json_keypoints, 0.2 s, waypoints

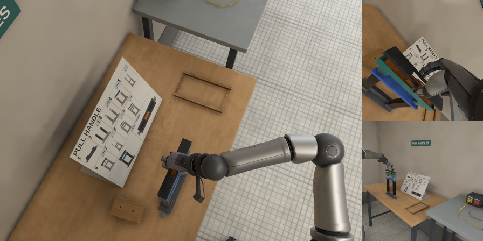R 551 -111 317, 10 1 -100, 96 26 10, 29, tips 10 18 104, 18 58 104, 4 60 105, -8 34 55. Base. Camera 386 81 1349, 22 -30 -93, -78 -62 1
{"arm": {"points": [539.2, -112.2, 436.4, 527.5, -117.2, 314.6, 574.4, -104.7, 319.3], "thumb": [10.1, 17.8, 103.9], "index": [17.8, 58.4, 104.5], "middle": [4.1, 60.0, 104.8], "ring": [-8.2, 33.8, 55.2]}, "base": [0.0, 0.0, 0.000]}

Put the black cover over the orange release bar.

{"arm": {"points": [539.0, -112.0, 428.5, 534.7, -115.3, 307.5, 567.4, -106.6, 310.8], "thumb": [11.5, 23.8, 102.9], "index": [17.5, 53.2, 103.6], "middle": [4.1, 60.2, 104.6], "ring": [-8.2, 33.8, 55.1]}, "base": [0.1, -0.2, 0.000]}
